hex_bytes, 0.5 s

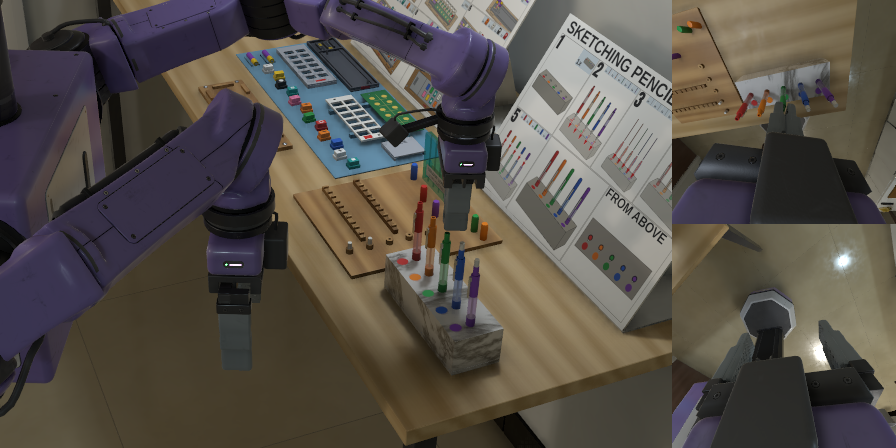R -80 707 866, 0 100 0, -2 0 -100, 94. L 166 782 1173, 0 100 0, 1 0 -100, 5. Base. Camera 953, 1 56 83, 100 -2 0

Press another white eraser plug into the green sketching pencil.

8008008008008008000007FA7FC86A800800800FFF800800800
